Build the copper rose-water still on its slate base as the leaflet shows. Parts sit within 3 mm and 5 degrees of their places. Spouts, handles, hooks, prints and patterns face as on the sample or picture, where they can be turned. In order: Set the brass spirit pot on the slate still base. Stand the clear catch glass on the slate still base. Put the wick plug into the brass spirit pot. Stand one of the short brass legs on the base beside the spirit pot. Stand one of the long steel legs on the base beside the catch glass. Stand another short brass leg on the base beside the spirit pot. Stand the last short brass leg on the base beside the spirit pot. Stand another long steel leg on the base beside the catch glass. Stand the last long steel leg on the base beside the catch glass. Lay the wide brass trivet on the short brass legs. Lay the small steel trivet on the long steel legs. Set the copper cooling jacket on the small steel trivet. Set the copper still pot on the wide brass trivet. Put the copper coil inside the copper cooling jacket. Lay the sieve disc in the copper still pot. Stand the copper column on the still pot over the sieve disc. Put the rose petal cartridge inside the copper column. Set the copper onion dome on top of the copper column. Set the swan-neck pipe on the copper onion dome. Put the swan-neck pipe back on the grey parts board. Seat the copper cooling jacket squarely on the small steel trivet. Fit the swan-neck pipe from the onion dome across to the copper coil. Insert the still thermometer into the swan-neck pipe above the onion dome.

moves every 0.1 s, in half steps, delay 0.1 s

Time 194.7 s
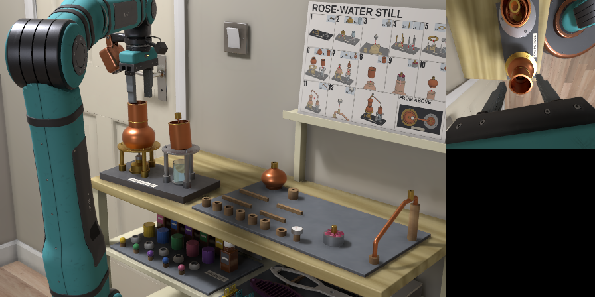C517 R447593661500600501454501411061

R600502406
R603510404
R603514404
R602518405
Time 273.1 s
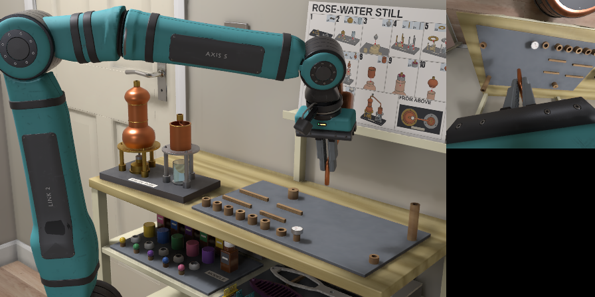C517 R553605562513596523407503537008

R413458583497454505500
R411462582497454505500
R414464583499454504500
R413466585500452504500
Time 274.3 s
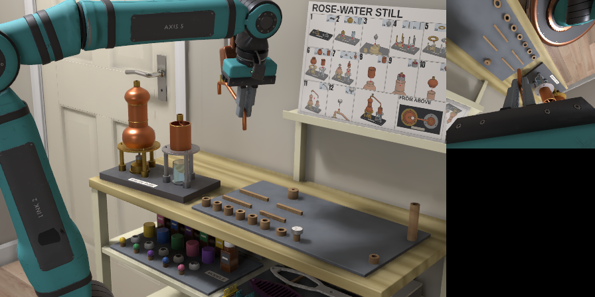C517 R510588604488597521409498459008

R410478588509454505500
R407478588510454506500
R405480592511456505500
R403482596511462506500
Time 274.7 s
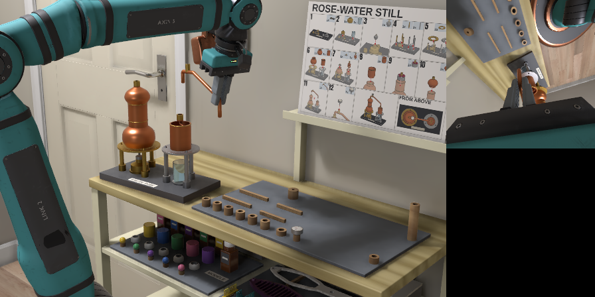C517 R497585617481596521421498439008

R406484595509468505500
R412488587507478504500
R423494576505486503500
R442502558
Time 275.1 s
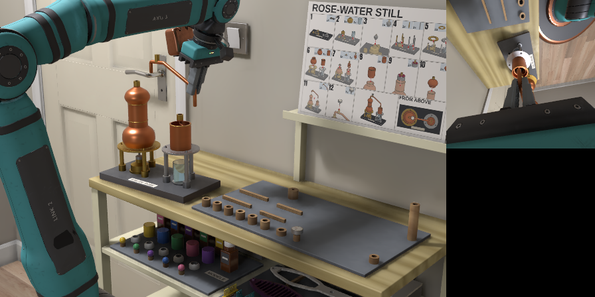C517 R480582634474595520437499423008

R459510542
R477522523501498502500
R489530511
R495528504
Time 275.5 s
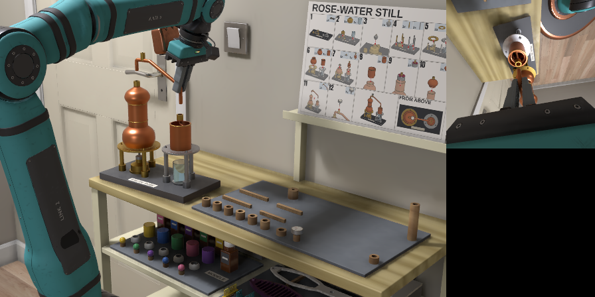C517 R472584642473594520439500421008

R497520500
R499510498
hold
hold
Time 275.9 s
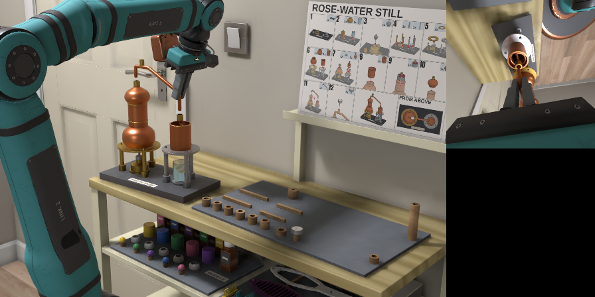C517 R472588643473594520439500420008

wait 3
R499500498
R500500497
hold
hold
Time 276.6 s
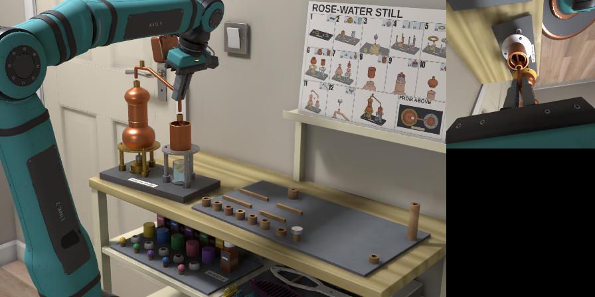C517 R472588643473594520439500420008

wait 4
R496502498
R496508498
R496514498503500500500
R497518500
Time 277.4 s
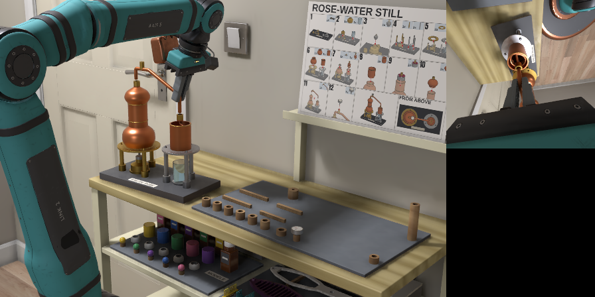C517 R472589643473594520439500420008

R499520498
R499520498
R499518498
R497514500
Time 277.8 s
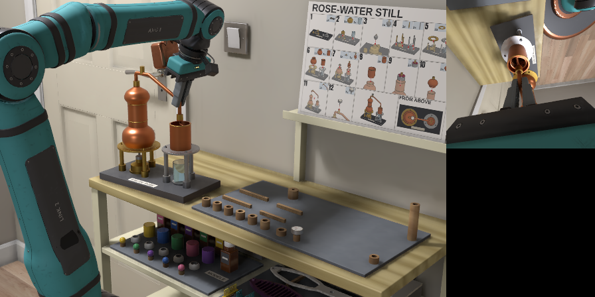C517 R472592643472594522439500420008

R497510500
R497508500
R499504498
R499502498
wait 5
R499498498
hold
hold
hold
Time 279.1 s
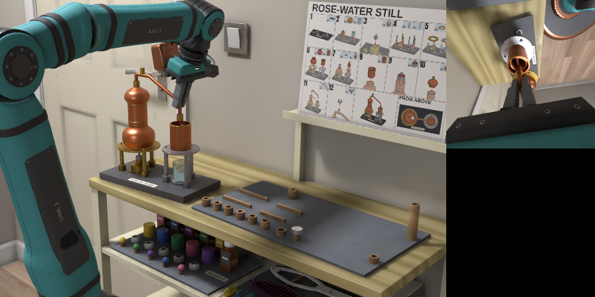C517 R472593643473594521439500420008

hold
hold
hold
hold
R499498498500500500512
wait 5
R499486498
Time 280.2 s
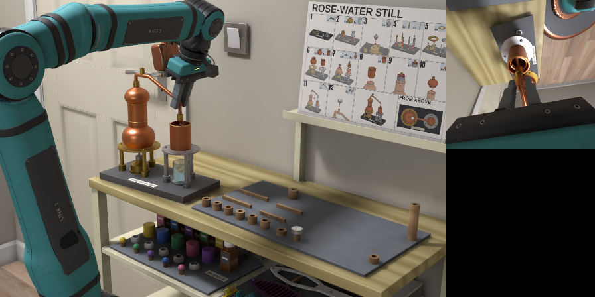C517 R472593643472594521439500420020

R497474500
R497458500
R499452498
R507454490
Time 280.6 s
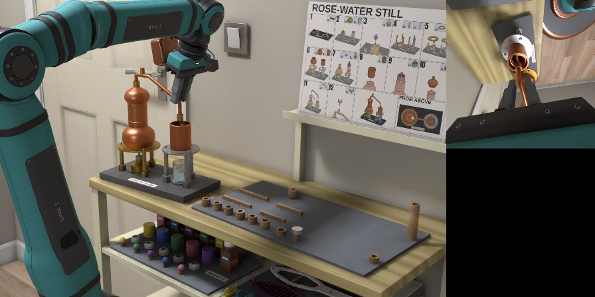C517 R472589643473594521439500420020

R517466477499500498500
R538482451
R558496428498500497500
R575510407496500495500
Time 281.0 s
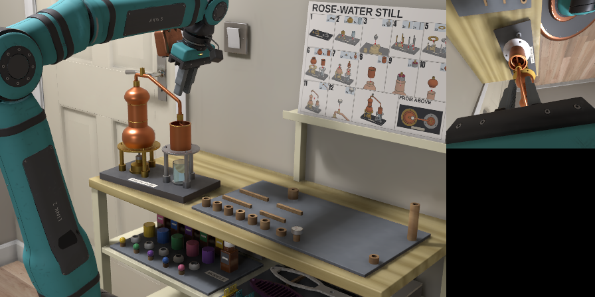C517 R476584638473594521439500420020

R584518396494500492500
R588526391493500490500
R589530389490500487517
R589536389489500488500
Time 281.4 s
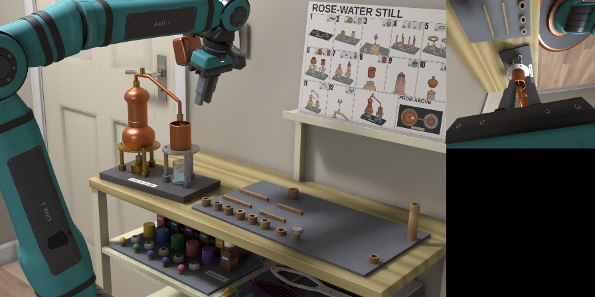C517 R490587622477595519439501420020

R589538389488500487500
R589542389489500488500
R588546391490500487500
R586550392490500487500
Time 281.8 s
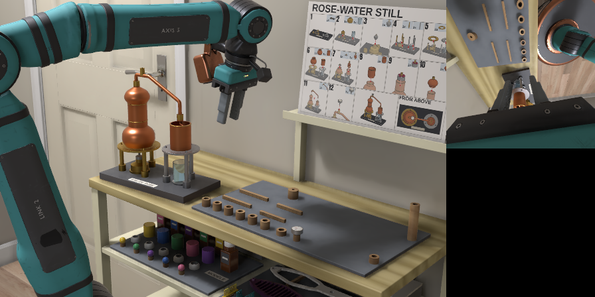C517 R505594604482597514439500420037

R586552395489500486500
R584556396488500487500
R584562399488500487500
R582570400489500486500
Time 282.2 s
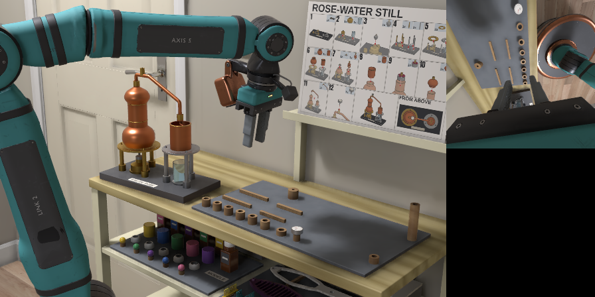C517 R519603587489599509439500420037

R579576402489500486500
R574584409490500487500
R569592415492500489500
R555598430491500492500
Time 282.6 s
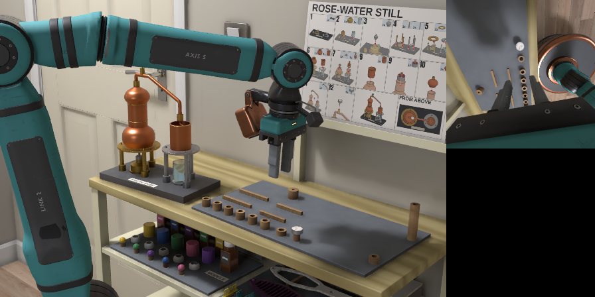C517 R532615571496600504439500420037

R542596446494500492500
R527586467
R515572481
R507552490
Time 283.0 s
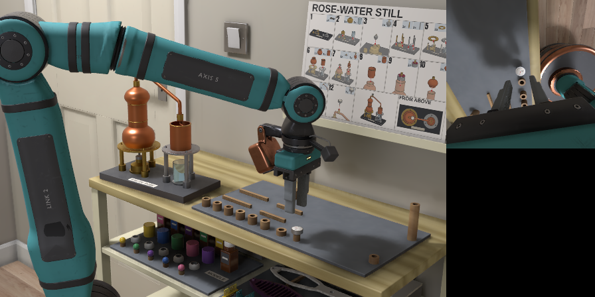C517 R539631563499600501440500420037

R501534494
R499516498
hold
hold
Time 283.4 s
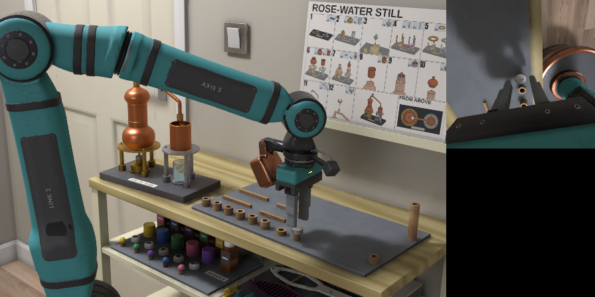C517 R540637562500600501440500420037

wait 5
R498498501
hold
hold
R497510500
R497520500497500500500
R497528500
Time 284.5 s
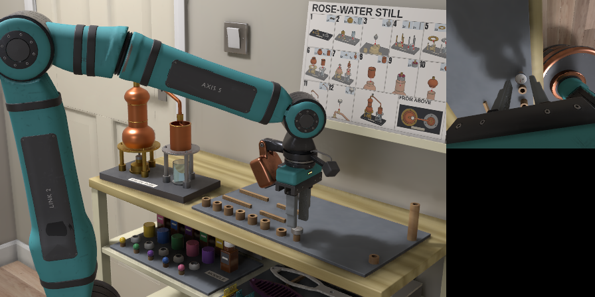C517 R540637562500600501440500420037

R498524501
R498516501
R497506500
hold
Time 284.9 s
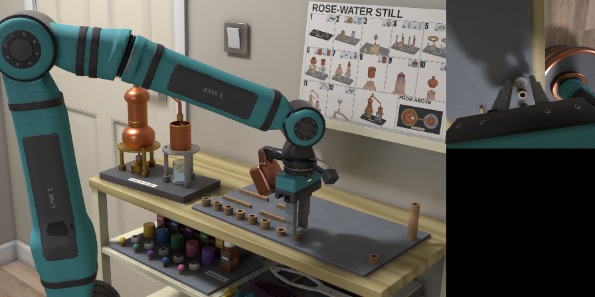C517 R540642562500600499439499420037

R497498500500500500476
hold
hold
hold
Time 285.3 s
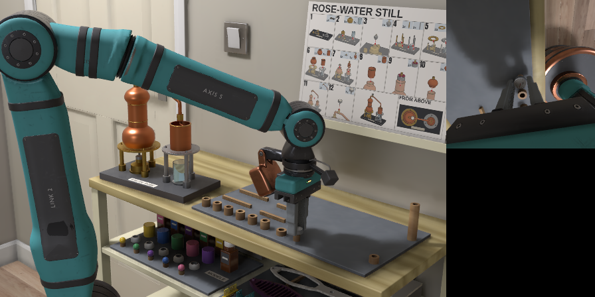C517 R540642562500600499439499420024

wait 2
R499488498
R499478498
R497460500
R497444502
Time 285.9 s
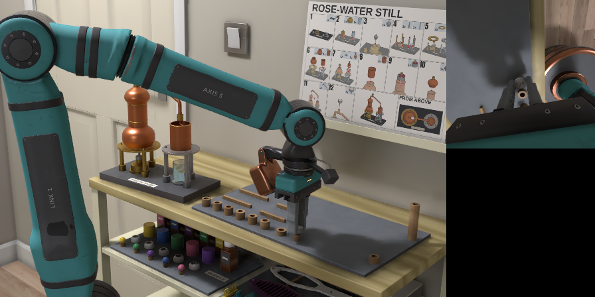C517 R540641562500600499439499420023

R490418510
R480396520
R465382534
R454382545500498500500
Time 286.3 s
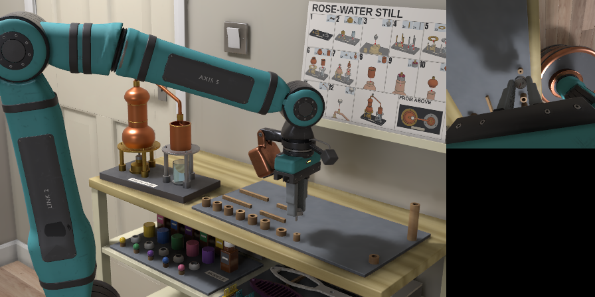C517 R539632563500600499439499420023

R444388558
R435394567503496500500
R428402574503496500500
R424410579
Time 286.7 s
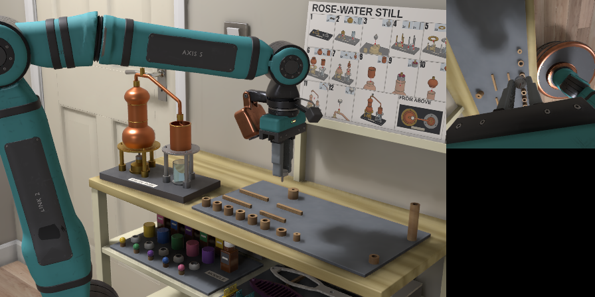C517 R530610572500600499440499420023

R420416584501496502500
R418424587501496502500
R416428588501496502500
R414432590501496502500
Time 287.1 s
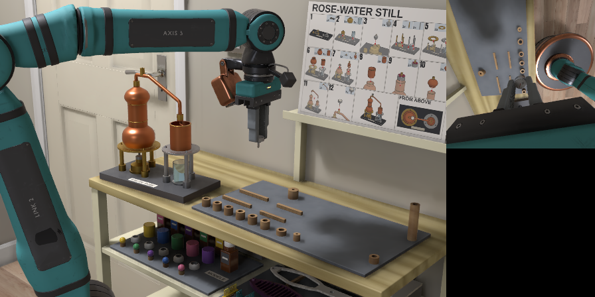C517 R518596586500600499442499418023

R412436591503496500500
R411440593503494500500
R409442594
R408446596501496502500
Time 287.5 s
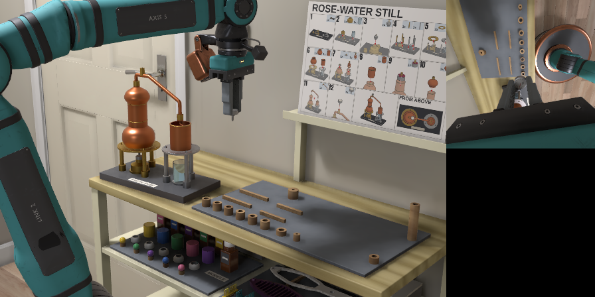C517 R506587599500600499444499417023

R408450597501496502500
R406452598501496502500
R407454599501496502500
R406456598501496502500
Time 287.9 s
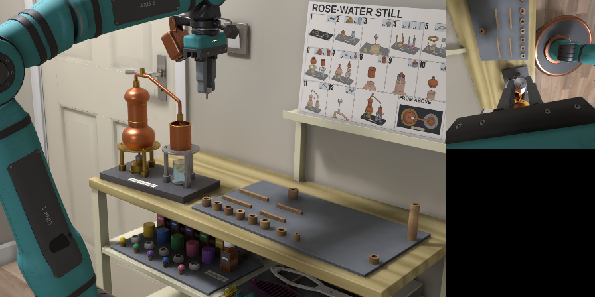C517 R489577617501600499446500416023

R405458601503496501500
R405462600503496501500
R405464601501496502500
R404466601501496502500
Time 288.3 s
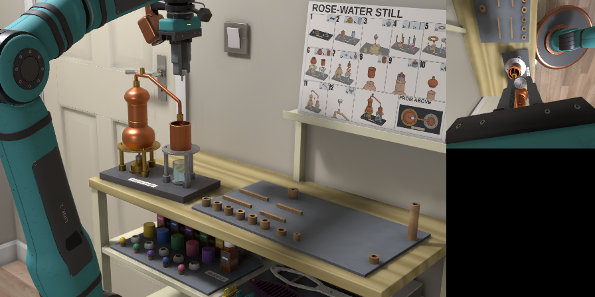C517 R473570633501600499448500415023

R406472599501496502500
R408476596
R418484585
R431490573
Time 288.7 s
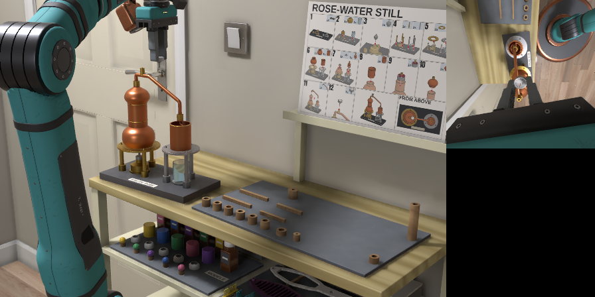C517 R460565648501600499450500414023

R450502552
R466508533
R482514517
R492514507
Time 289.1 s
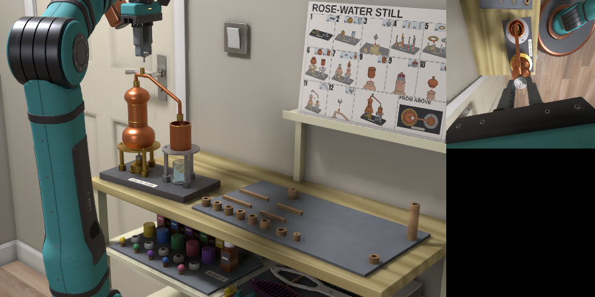C517 R449564659501600500450500414023

hold
hold
hold
hold
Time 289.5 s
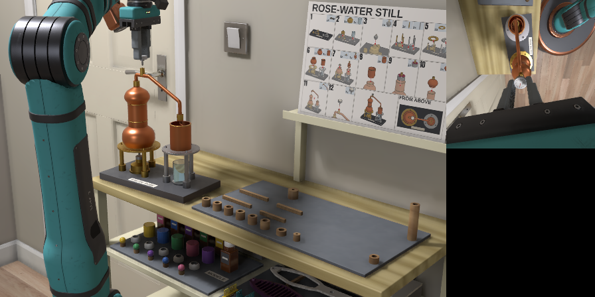C517 R448566661500600500450500414023

hold
hold
R500498496
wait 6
R498500497
R496502498501498502500
R496506498
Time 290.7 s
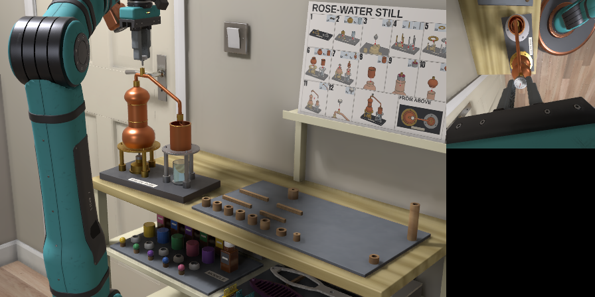C517 R448566661500600500450500414023

R497508499
R499510498
R499510498
R500510496
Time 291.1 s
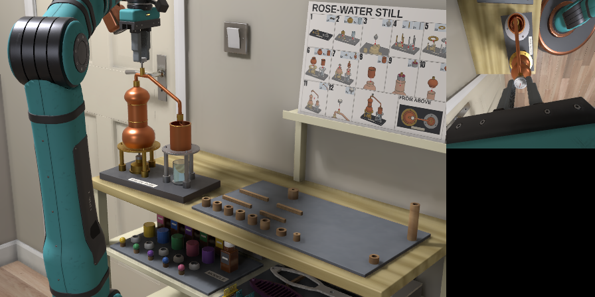C517 R448568661499600500451500413023

R500510496
R499510498
R499510498
R499508498
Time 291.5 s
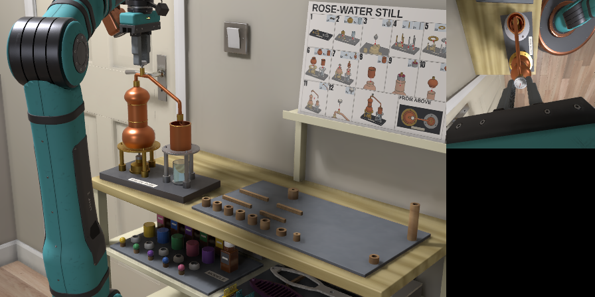C517 R448570661499600500451500413023

hold
hold
hold
hold
R499500498500500500512
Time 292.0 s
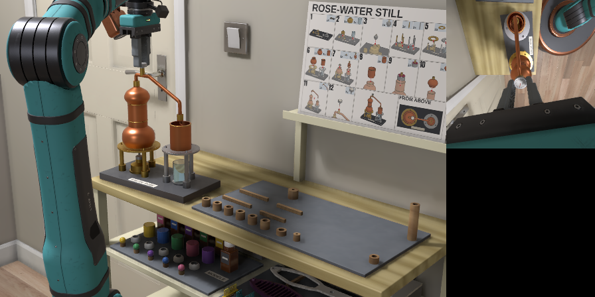C517 R448571661499600500451500413023

hold
hold
hold
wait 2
R499484498
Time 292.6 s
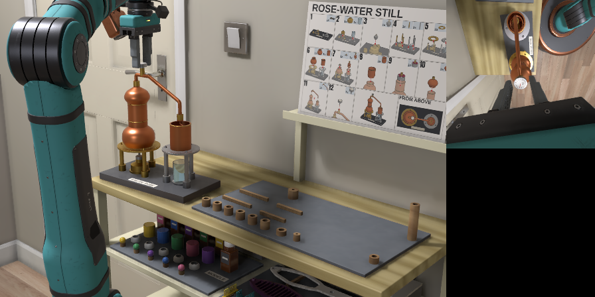C517 R448571661499600500451500413035

R497468495
R487444485
R473424469
R451418447
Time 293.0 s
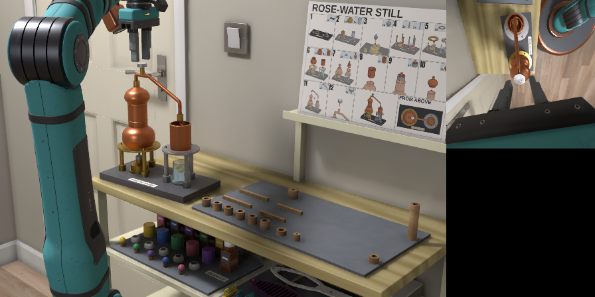C517 R447567660499600500450500413035

R433422427500500500540
R420436412500500500540
R413448404500500500540
R414464406
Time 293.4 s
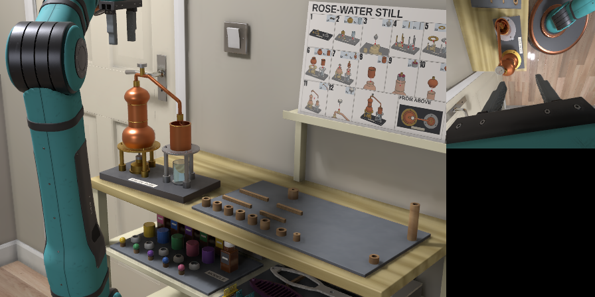C517 R436553648500600501451500413072

R417476411
R428490421
R440498435
R458506455
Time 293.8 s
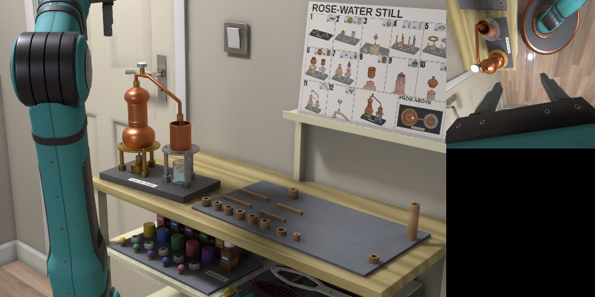C517 R423550634500600501451501413079

R474512474
R486510487
hold
hold
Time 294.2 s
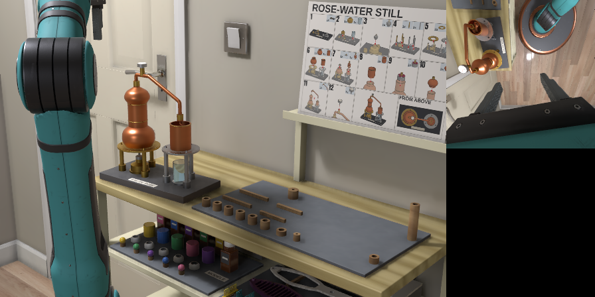C517 R419551630500600500451500413079

hold
hold
R499498498
hold
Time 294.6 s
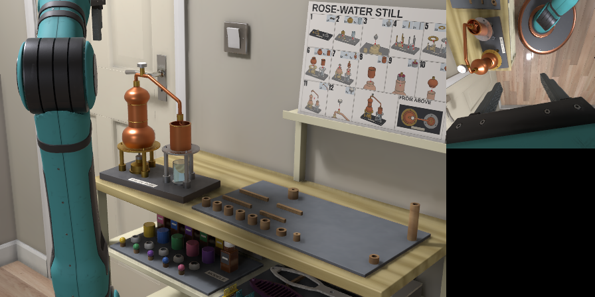C517 R419552630500600500451500413079

hold
hold
hold
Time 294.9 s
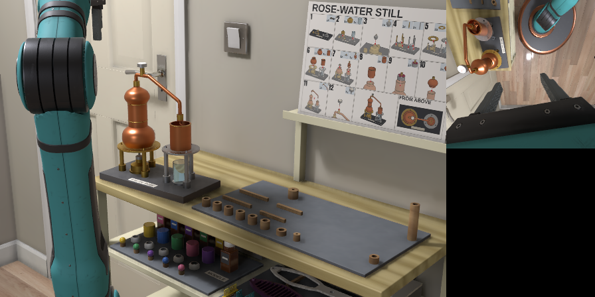C517 R419551630500600500451500413079

hold
hold
R497500499
hold
hold
hold
R497498499
done
